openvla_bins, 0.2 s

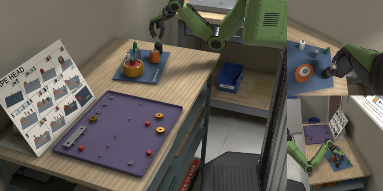R 70 -309 1965, 2 84 54, -75 -34 56, 22, tips 15 28 124, 24 64 125, 6 66 125, -10 43 56. Base. Camera 918, -2 -84 -54

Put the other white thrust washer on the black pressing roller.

128 128 128 128 128 128 20 128 128 128 128 128 128 128 128 128 128 128 128 128 128 123
